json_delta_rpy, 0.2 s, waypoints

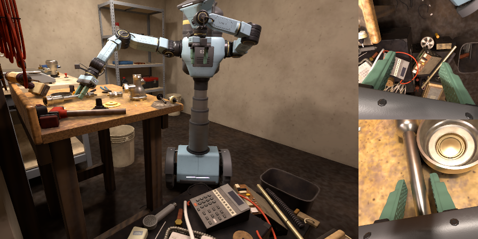R 505 -683 920, 58 -34 -74, -50 -87 0, 35. L 420 -41 1104, 0 0 -100, -48 88 0, 66. Camera 1536 -90 1154, -95 -4 -32, -5 100 1

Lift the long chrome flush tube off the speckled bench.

{"right": {"position": {"x": 0.0, "y": 0.0, "z": -0.5}, "grip": 0.00}, "left": {"position": {"x": -0.1, "y": 0.0, "z": 0.0}}}
